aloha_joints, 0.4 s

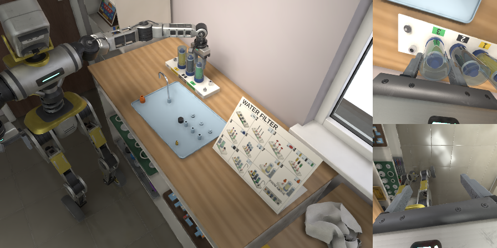R joints -12 112 32 132 -61 89 -129, 288 -283 298, 0 0 -100, 0 -100 0, 110. L joints 54 83 -51 41 -95 89 -142, 297 727 148, 0 0 -100, -99 16 0, 55. Torso joints 453. Base. Camera 1129 -305 1111, -45 50 -74, 74 67 0
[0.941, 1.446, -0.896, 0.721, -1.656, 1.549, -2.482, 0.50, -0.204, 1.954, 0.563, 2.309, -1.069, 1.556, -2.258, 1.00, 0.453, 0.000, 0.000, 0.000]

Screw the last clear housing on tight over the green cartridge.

[0.919, 1.459, -0.895, 0.747, -1.638, 1.536, -2.773, 0.64, -0.204, 1.954, 0.563, 2.309, -1.068, 1.556, -2.258, 1.00, 0.452, 0.000, 0.000, 0.000]
